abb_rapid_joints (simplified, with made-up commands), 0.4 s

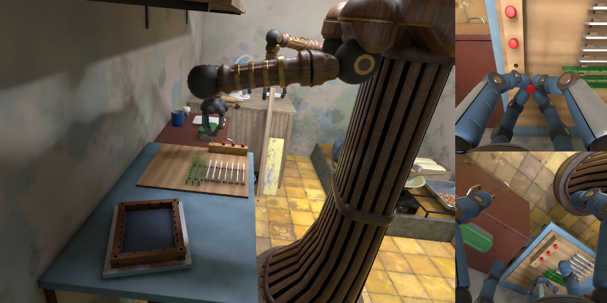R joints 97 83 -86 146 90 -98 -42, 372 -414 297, 0 0 -100, 0 100 0, 157, tips 0 -89 179, 89 0 179, 0 88 179, -88 0 179. L joints 10 77 -97 95 76 -84 51, 586 -135 133, 1 0 -100, -81 59 -1, 12, tips 0 16 179, 16 0 179, 0 -16 179, -16 0 179. Torso joints 456. Base. Camera 262 1150 665, 17 -89 -43, -97 -22 8
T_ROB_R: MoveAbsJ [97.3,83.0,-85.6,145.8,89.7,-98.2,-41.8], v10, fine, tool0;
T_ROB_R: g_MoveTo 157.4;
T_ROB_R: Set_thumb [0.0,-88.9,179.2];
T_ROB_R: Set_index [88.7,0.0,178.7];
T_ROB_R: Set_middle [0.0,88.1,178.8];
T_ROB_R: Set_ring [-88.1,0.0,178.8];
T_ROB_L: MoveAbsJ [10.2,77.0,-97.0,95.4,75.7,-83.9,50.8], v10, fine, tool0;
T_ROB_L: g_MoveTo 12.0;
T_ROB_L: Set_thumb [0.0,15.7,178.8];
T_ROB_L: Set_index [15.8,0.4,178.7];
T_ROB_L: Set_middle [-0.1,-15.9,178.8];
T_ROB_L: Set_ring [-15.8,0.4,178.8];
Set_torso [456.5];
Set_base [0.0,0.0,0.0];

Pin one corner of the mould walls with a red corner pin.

T_ROB_R: MoveAbsJ [97.4,83.1,-85.5,145.8,89.7,-98.2,-42.0], v10, fine, tool0;
T_ROB_R: g_MoveTo 157.5;
T_ROB_R: Set_thumb [0.0,-89.3,179.6];
T_ROB_R: Set_index [89.1,0.0,178.7];
T_ROB_R: Set_middle [0.0,88.4,178.7];
T_ROB_R: Set_ring [-88.4,0.0,178.7];
T_ROB_L: MoveAbsJ [24.6,78.2,-99.6,105.2,75.8,-83.7,46.4], v300, fine, tool0;
T_ROB_L: g_MoveTo 0.0;
T_ROB_L: Set_thumb [0.0,7.4,174.5];
T_ROB_L: Set_index [3.4,0.3,171.8];
T_ROB_L: Set_middle [-0.1,-3.6,171.8];
T_ROB_L: Set_ring [-3.5,0.4,171.9];
Set_base [0.1,0.0,0.0];
